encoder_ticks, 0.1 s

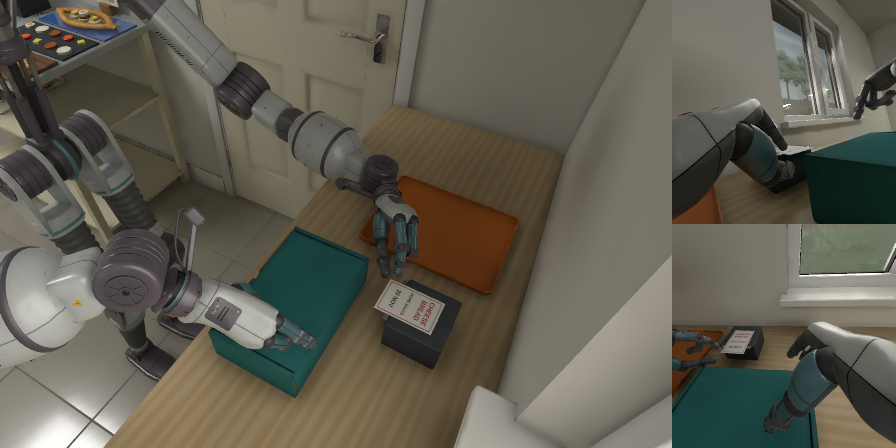R joints 35 45 -36 110 38 -57 67, 686 -168 147, 10 53 -84, 97 -22 -2, 76, tips 21 -7 153, 21 123 154, 9 54 93. L joints 36 20 -24 66 -55 40 106, 801 65 82, 30 -79 -53, -61 26 -75, 11, tips 22 -36 153, 23 -80 155, 8 -54 93. Torso joints 561. Base. Camera 919 -467 783, -28 61 -74, 89 45 3
2451,2564,1638,3301,2485,1394,2814,76,21,-7,153,21,123,154,9,54,93,2456,2277,1771,2803,1422,2507,3255,11,22,-36,153,23,-80,155,8,-54,93,561,0,0,2048

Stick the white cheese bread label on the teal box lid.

2451,2564,1638,3300,2486,1395,2814,75,20,-7,153,21,123,154,9,54,93,2459,2272,1769,2798,1421,2505,3253,11,22,-35,153,23,-80,155,9,-54,93,561,0,0,2048
